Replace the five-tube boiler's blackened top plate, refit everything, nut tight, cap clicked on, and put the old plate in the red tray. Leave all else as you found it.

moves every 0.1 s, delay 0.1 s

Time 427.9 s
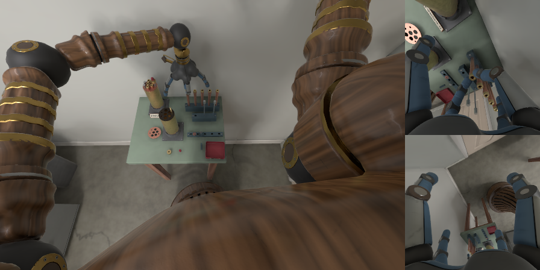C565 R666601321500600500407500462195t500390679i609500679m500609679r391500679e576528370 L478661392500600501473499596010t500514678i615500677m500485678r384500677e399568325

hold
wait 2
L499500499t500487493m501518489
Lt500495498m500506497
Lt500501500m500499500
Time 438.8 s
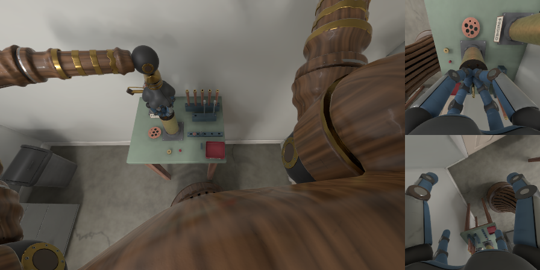C565 R666601321500600500407500462195t500390679i609500679m500609679r391500679e576528371 L455654352500600500428501569003t500512680i511500681m499490681r485500679e365559305

Lt500494496i491500495m501510495r508500497
Lt500495497
Lt500495497i491499495m501509495
Lm500508495
L499500498t500499498i496499497m500504497r502499498
L499499498t500513500i512499500m500488500r489499500
L499497499t500525500i526500500m500471499r473499500
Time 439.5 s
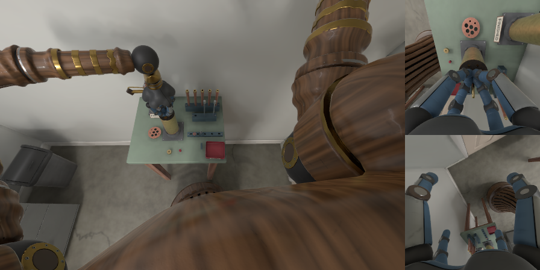C565 R666601321500600500407500462195t500390679i609500679m500609679r391500679e576528371 L455654352500600500428501569006t500514679i512500680m499488680r486501679e365559305

L499496499t500527500i533500499m500466499r473499500
L499496498t500523499i527500499r476500500
L500497498r487500500
hold
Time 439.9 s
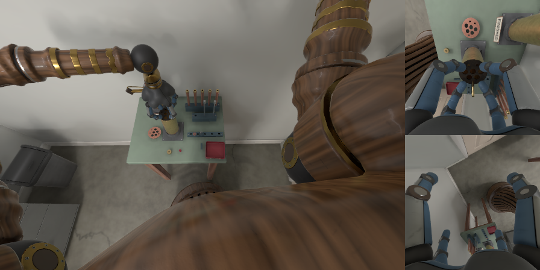C565 R666601321500600500407500462195t500390679i609500679m500609679r391500679e576528371 L455653352500600500428500569065t500542679i542500679m499458679r459500679e365559304

Lt500501500i502500500m501499500r498500500
L499499499
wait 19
L499500498
L499502498
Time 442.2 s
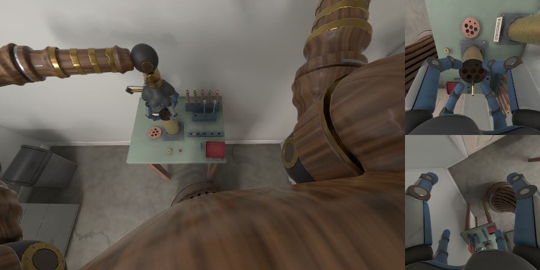C565 R666601321500600500407500462195t500390679i609500679m500609679r391500679e576528371 L455652352500600500428500569070t500545679i545500679m500455679r455500679e365559304

L499504498
L500504499
L500503499
hold
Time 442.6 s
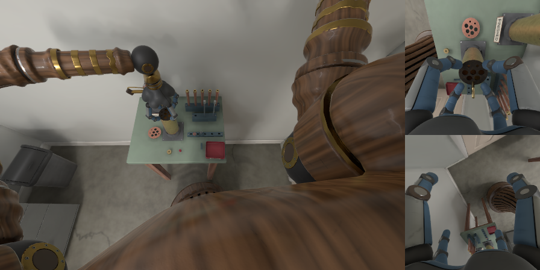C565 R666601321500600500407500462195t500390679i609500679m500609679r391500679e576528371 L455654352500600500428500569070t500545679i545500679m500455679r455500679e365560305

L499501498
hold
hold
hold
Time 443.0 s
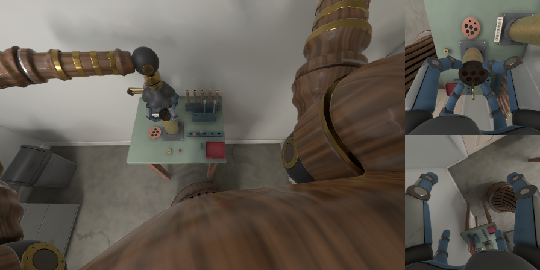C565 R666601321500600500407500462195t500390679i609500679m500609679r391500679e576528371 L455655352500600500428500569070t500545679i545500679m500455679r455500679e365560305

Lt500496500i495500500m500505500r505500500
hold
Lt500495500i495500500m500505500
Lt500495500i495500500m500506500r505500500
Li495500500m500505500r505500500
Lt500495500i499500500m500502500r501500500
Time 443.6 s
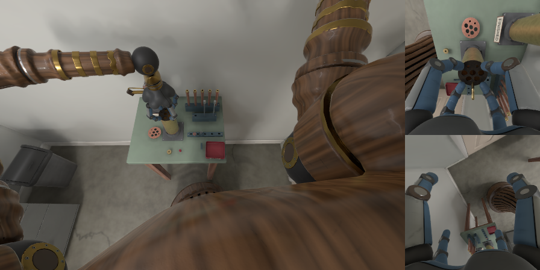C565 R666601321500600500407500462195t500390679i609500679m500609679r391500679e576528371 L455655352500600500428500569058t500538679i540500679m500461679r460500679e365560305

Lt500499500i498500499m500503499r502500499
Lt500496498i492500497m500508497r508500497
Lt500492496i487500495m500514494r514500495
Lt500490495i483500493m500518492r517500493
Lm500517493
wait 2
L500496498
L500492498
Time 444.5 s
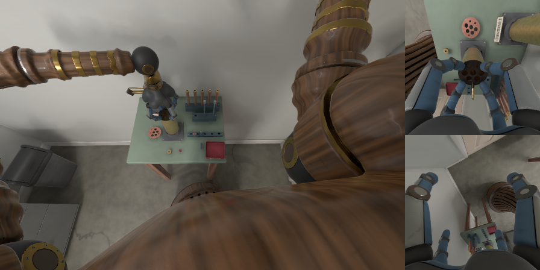C565 R666601321500600500407500462195t500390679i609500679m500609679r391500679e576528371 L455654352501600500428501569057t500538679i540501679m500461679r460500679e365560304

L499488499
L499485499
L499479498
L500474498
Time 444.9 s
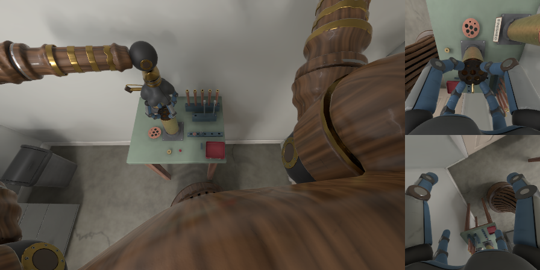C565 R666601321500600500407500462195t500390679i609500679m500609679r391500679e576528371 L455646351500600500428500569057t500538679i540501679m500461679r460500679e364556304

L500473499
L500473499
L502473497
L508476494
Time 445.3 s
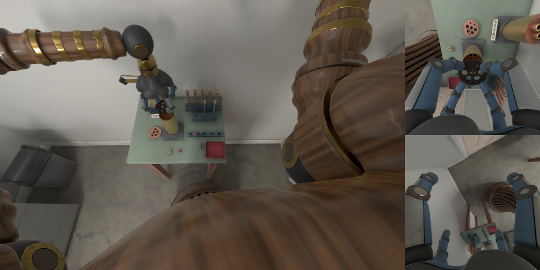C565 R666601321500600500407500462195t500390679i609500679m500609679r391500679e576528371 L456635351500600500427500569057t500538679i540501679m500461679r460500679e364549303

L523491488500501500500
L537507481
L543515478500501501500
L544515478500501500500
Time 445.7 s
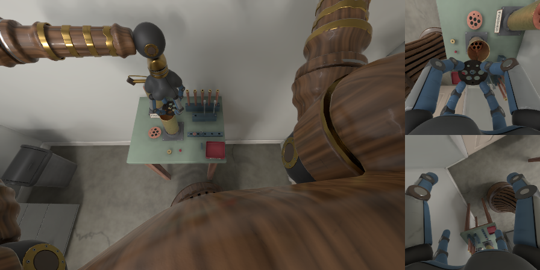C565 R666601321500600500407500462195t500390679i609500679m500609679r391500679e576528371 L472638344500600500429500570057t500538679i540501679m500461679r460500679e373549310

L544515477
L543515477500501499500e533516522
L542514477500502500500
L543515477
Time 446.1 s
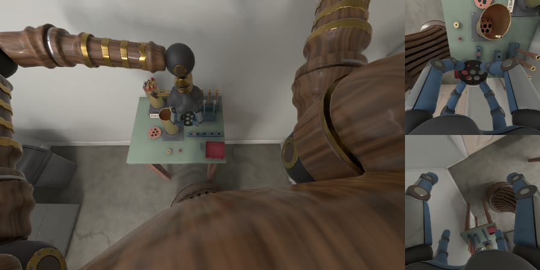C565 R666601321500600500407500462195t500390679i609500679m500609679r391500679e576528371 L491645335499600500430500571057t500538679i540501679m500461679r460500679e388554320

L544515478
L543515478500501499500
L541520478
L536526480501501499500
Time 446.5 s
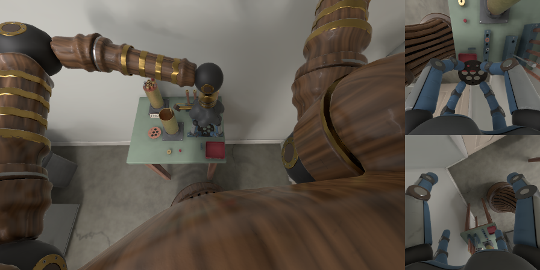C565 R666601321500600500407500462195t500390679i609500679m500609679r391500679e575528371 L510654326500600500431500572057t500538679i540501679m500461679r460500679e406560328

L528535485
L519542489500501499500
L509547493500502500500
L502548497
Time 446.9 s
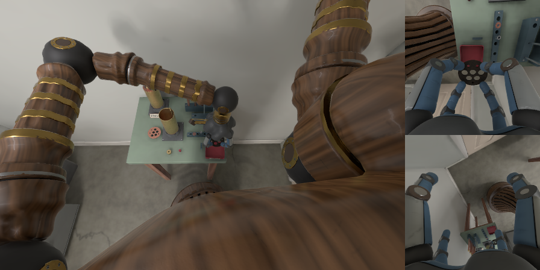C565 R666601321500600500407500462195t500390679i609500679m500609679r391500679e575528371 L517674322499600500432500573057t500538678i540501679m500461679r460500679e418572331

L499544499
L499536499
L499524499500501499500
L499514498
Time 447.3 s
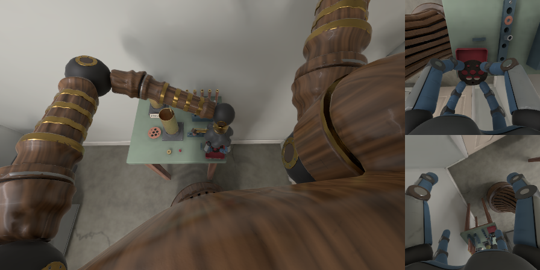C565 R666601321500600500407500462195t500390679i609500679m500609679r391500679e575528371 L517688322500600499433500574057t500538679i540501679m500461679r460500679e420582330

L499505499
L499501499
hold
hold
hold
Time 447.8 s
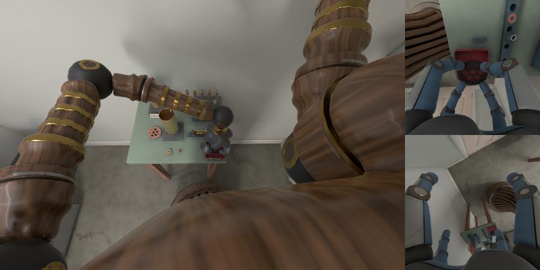C565 R666601321500600500407500462195t500390679i609500679m500609679r391500679e575528371 L517689322500600500433500574057t500538679i540501679m500461679r460500679e419583329

L499502499
L499506499
L499512498
L500517498
L500517499
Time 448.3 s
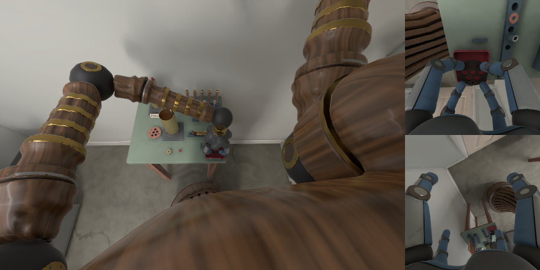C565 R666601321500600500407500462195t500390679i609500679m500609679r391500679e575528371 L517694322500600499433500574057t500538679i540501679m500461679r460500679e420586329

L499513499
L499509498
L499505499
L499502499501499500500
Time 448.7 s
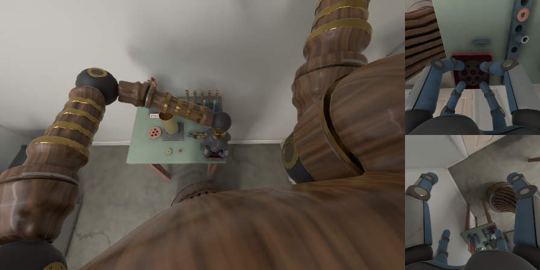C565 R666601321500600500407500462195t500390679i609500679m500609679r391500679e575528371 L517699322500600499433500574057t500538679i540501679m500461679r460500679e421589328

L500500499
hold
hold
Lt500490496
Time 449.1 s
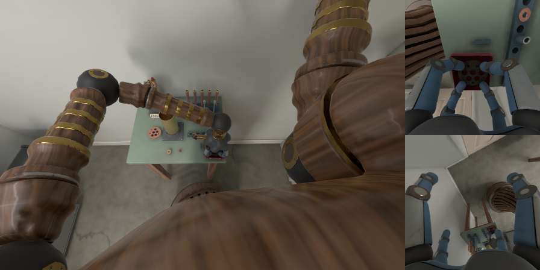C565 R666601321500600500407500462195t500390679i609500679m500609679r391500679e575528371 L517700322500600500432500574057t500538678i540501679m500461679r460500679e421590328

L499499499t500494497i488499495m500512495r512500495
Lt500501499i498499498m500502498r503500498
Lt500506500i504499499m500495499r496500499
Lt500507501i505499500m500493500r495500500
Li505499500r494500500
Lr497500500
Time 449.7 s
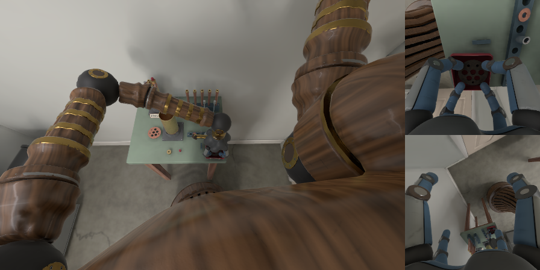C565 R666601321500600500407500462195t500390679i609500679m500609679r391500679e575528371 L517700322500600500432500574069t500545679i544500679m500456679r456500679e421589328

Li501500500m500499500r499500500
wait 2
L499494499
L499487499
L500475499
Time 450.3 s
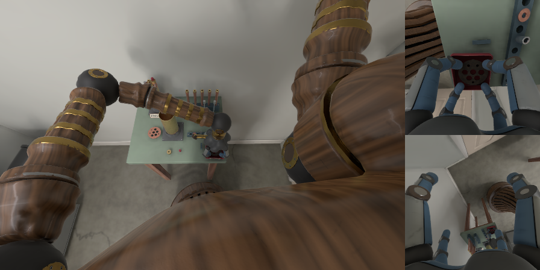C565 R666601321500600500407500462195t500390679i609500679m500609679r391500679e575528371 L517697323500600500432500574070t500545679i545500678m500455679r455500679e420588328

L500464498
L499455498
L499449498
L500447498
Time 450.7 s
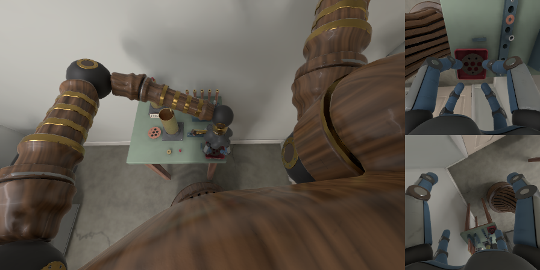C565 R666601321500600500407500462195t500390679i609500679m500609679r391500679e575528371 L517679322500600501432500574070t500545679i545500678m500455679r455500679e418577330

L500446499499501500500
L499446499
L497447500
L488450502
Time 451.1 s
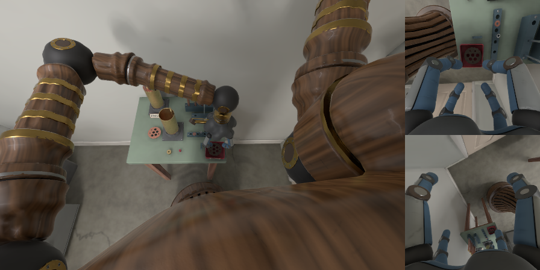C565 R666601321500600500407500462195t500390679i609500679m500609679r391500679e575528371 L517655323501600500433500574070t500545679i545500678m500455679r455500679e414564330

L478455505
L465466509
L455479512
L449489513
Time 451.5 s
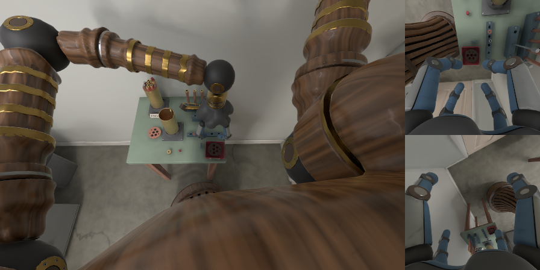C565 R666601321500600500407500462195t500390679i609500679m500609679r391500679e575528371 L505641326501600500433500574070t500545679i545500678m500455679r455500679e399554326

L448495514
L449497514
L449497514
L449497514
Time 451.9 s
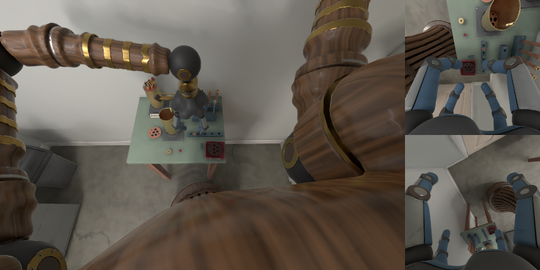C565 R666601321500600500407500462195t500390679i609500679m500609679r391500679e576528371 L481639333501600500433501574070t500545679i545500678m500455679r455500679e379552315

L449497514
L449496514
L449496514501501501500
L449497514
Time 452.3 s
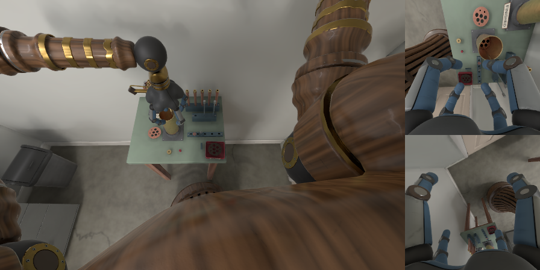C565 R666601321500600500407500462195t500390679i609500679m500609679r391500679e576528371 L458638340501600500433500575070t500545679i545500678m500455679r455500679e362550302

L449497514
L449499514
L450504513
L455516512
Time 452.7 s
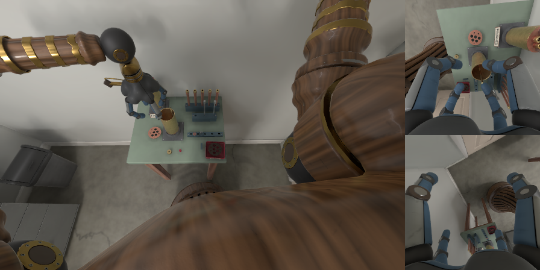C565 R666601321500600500407500462195t500390679i609500679m500609679r391500679e576528371 L436638347500600500434500575070t500545679i545500678m500455679r455500679e351550288

L463530509
L477542506
L490549502
L497552500
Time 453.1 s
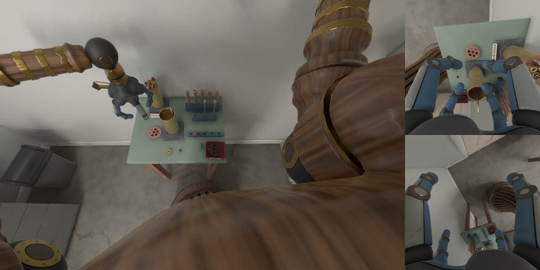C565 R667601322500600500407500462195t500390679i609500679m500609679r391500679e577528371 L426652350500600500434501575070t500545679i545500678m500455679r455500679e348559285

L500553498
L501553497
L501551498
L500546499
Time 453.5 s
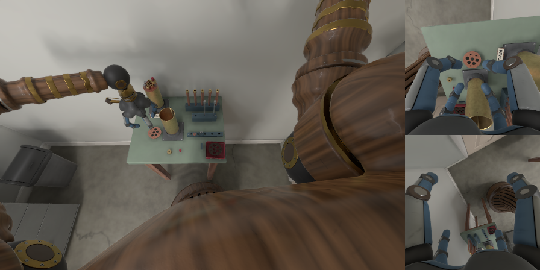C565 R667601321500600500407500462195t500390679i609500679m500609679r391500679e576528371 L425678350500600500434500575070t500545679i545500678m500455679r455500679e349573287

L500539499
L500527498
L499516498
L500506498
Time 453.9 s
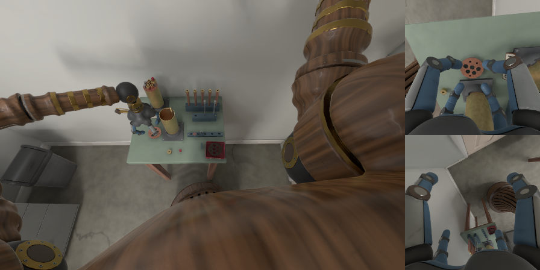C565 R667601321500600500407500462195t500390679i609500679m500609679r391500679e576528371 L425691350500600500434500575070t500545679i545500678m500455679r455500679e351581287

hold
hold
hold
hold
L501498500500501500500t500505500i506500500m500494500r495500500
